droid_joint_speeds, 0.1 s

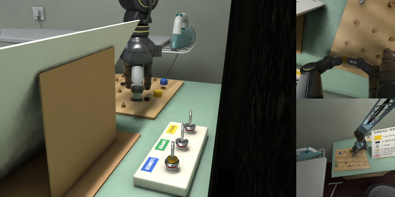R joints 0 45 23 112 -35 30 -57, 638 188 800, 0 -1 -100, -25 97 -1, 11, tips 0 -21 158, 30 113 167, 0 13 160, -30 109 169. Torso joints 496. Camera 843 -566 1077, -21 92 -34, 97 23 2

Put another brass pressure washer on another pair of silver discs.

[0.00, -0.01, 0.01, 0.00, 0.01, 0.01, -0.01, 1.00, 0.000, 0.000, 0.000, 0.000, 0.000, 0.000, 0.000, 0.000, 0.000, 0.000, 0.019, -0.014, 0.000]
